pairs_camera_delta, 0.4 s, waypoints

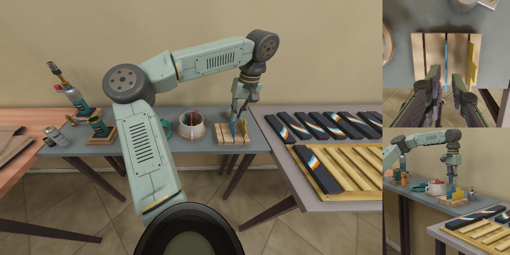R 188 -52 525, 0 70 71, 100 -1 2, 15. Camera 466, 0 -71 -71

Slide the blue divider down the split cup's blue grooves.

position x=-1 y=+27 z=+28 rotation rx=-0.4 ry=+0.1 rz=+0.0
